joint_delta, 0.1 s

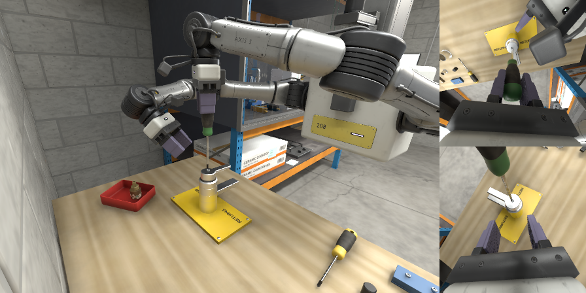R joints 96 31 -100 61 -39 98 76, 587 -184 209, -50 50 -71, 71 71 0, 52. L joints 106 -8 -84 58 103 -102 -130, 536 -130 328, -1 0 -100, -31 -95 0, 28. Torso joints 323. Base. Camera 804 343 426, -52 -78 -36, -84 55 2

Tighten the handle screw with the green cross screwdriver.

L512508479509523517786472 B500500500
